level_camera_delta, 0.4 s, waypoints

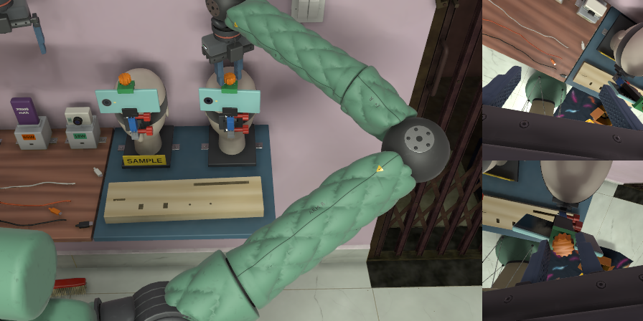R -36 825 1053, 0 100 3, 88 -1 47, 36. L -524 748 1052, 0 100 0, 96 0 27, 110. Camera 1184, -1 73 69, 100 1 0

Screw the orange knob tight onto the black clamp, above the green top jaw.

R499499500500492499464 L500500500500500500500
